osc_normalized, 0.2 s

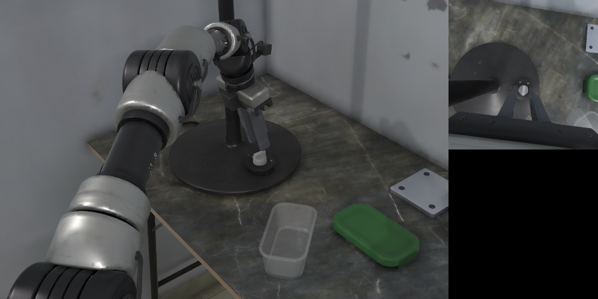R 609 450 96, 25 0 -97, 0 -100 0, 30. Camera -75 -469 838, 45 70 -55, 82 -57 -6

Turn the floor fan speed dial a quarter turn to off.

[0.000, 0.002, -0.090, 0.000, 0.000, 0.000, 0.53]
